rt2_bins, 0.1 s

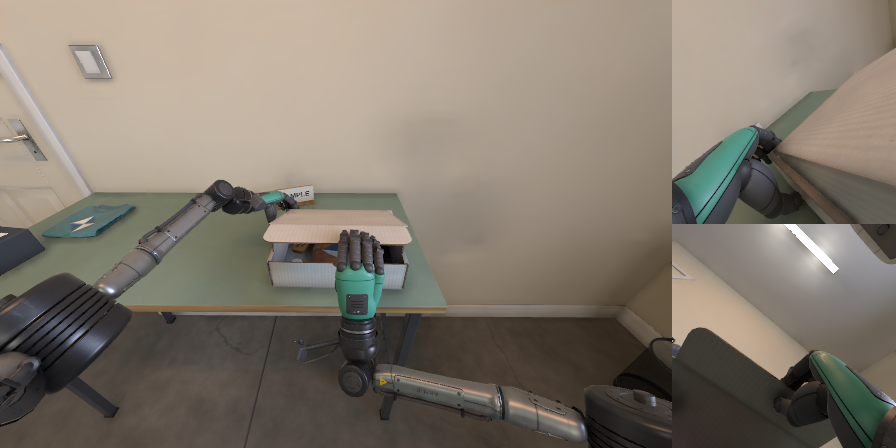R 539 -20 174, 96 -1 29, -29 3 96, 0, tips 15 37 124, 20 51 125, 4 50 125, -13 50 122, -29 54 110. L 780 142 53, 19 -34 -92, -83 44 -33, 56, tips 15 -12 124, 20 -85 125, 4 -81 126, -13 -82 121, -28 -84 109. Base. Head 0 22. Camera 186 0 442, 83 0 -56, 0 -100 0

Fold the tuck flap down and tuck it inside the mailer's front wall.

0 127 128 127 128 127 128 255 128 128 128 128 128 128 128 128 128 128 128 128 128 128 128 128 128 128 128 128 128 114 128 128 128 128 128 128 128 128 128 128 128 128 128 128 128 128 128 128 128 128
